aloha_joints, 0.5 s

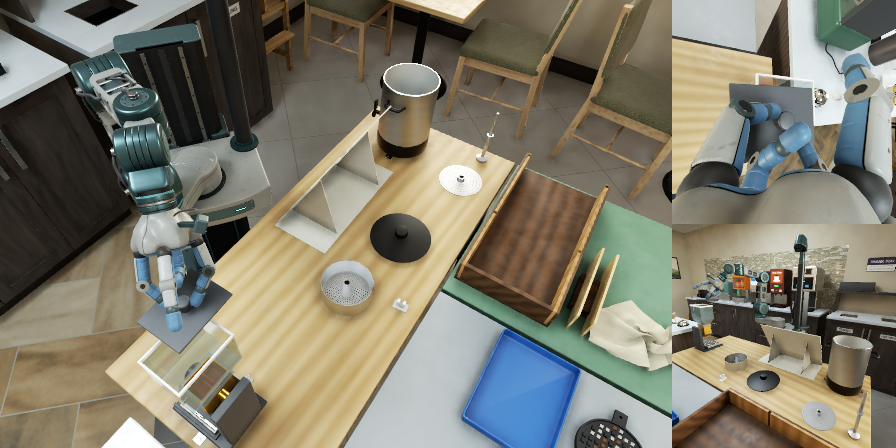R joints 36 -55 -12 101 23 52 89, 615 -55 1183, 63 -5 -77, -8 -100 0, 20, tips 0 -19 158, 100 0 154, 0 20 159, 22 0 112. Torso joints 570. Base. Camera 1052 59 1862, -58 22 -78, 34 94 1
[0.627, -0.953, -0.211, 1.766, 0.408, 0.900, 1.562, 0.13, 0.000, -0.019, 0.158, 0.100, 0.000, 0.154, 0.000, 0.020, 0.159, 0.022, 0.000, 0.112, 0.570, 0.000, 0.000, 0.000]

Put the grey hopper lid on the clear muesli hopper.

[0.662, -0.938, -0.204, 1.762, 0.357, 0.896, 1.566, 0.03, 0.000, -0.011, 0.154, 0.101, 0.000, 0.154, 0.000, 0.007, 0.153, 0.022, 0.000, 0.112, 0.570, 0.000, 0.000, 0.000]
